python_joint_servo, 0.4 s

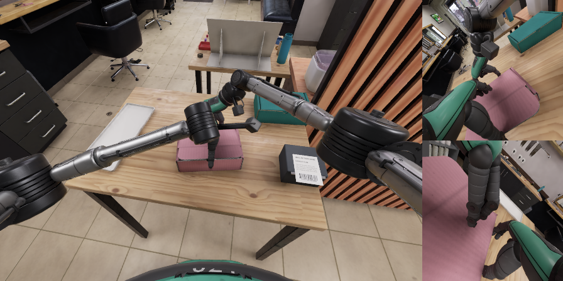R joints 69 9 -76 42 101 -61 -68, 571 17 67, 2 0 -100, 3 100 0, 68, tips 13 6 125, 23 90 126, 6 88 125, -10 41 65, -21 39 59. L joints 51 27 -69 114 22 -94 74, 435 10 132, -3 -1 -100, -100 -5 3, 96, tips 15 17 121, 21 -106 124, 4 -106 125, -12 -107 122, -27 -101 104. Torso joints 339. Base. Head 1 48. Camera 96 1 571, 64 1 -77, 2 -100 0
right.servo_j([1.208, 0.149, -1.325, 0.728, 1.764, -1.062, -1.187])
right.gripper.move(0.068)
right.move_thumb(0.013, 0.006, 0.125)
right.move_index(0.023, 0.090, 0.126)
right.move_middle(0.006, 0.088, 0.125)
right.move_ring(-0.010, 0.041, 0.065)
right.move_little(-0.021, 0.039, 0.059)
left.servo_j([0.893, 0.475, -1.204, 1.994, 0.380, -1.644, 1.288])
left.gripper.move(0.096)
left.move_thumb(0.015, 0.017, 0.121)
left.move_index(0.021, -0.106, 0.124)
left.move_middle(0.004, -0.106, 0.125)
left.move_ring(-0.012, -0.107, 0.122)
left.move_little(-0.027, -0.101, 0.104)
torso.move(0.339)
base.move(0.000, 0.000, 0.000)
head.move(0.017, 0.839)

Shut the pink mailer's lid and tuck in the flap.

right.servo_j([1.208, 0.147, -1.325, 0.725, 1.765, -1.063, -1.189])
right.gripper.move(0.065)
right.move_thumb(0.015, 0.008, 0.124)
right.move_index(0.023, 0.088, 0.126)
right.move_ring(-0.010, 0.041, 0.061)
right.move_little(-0.021, 0.039, 0.055)
left.servo_j([0.868, 0.497, -1.289, 2.010, 0.156, -1.569, 1.356])
left.move_thumb(0.016, 0.007, 0.125)
left.move_index(0.021, -0.106, 0.125)
left.move_middle(0.004, -0.107, 0.125)
left.move_ring(-0.013, -0.106, 0.122)
left.move_little(-0.028, -0.104, 0.102)
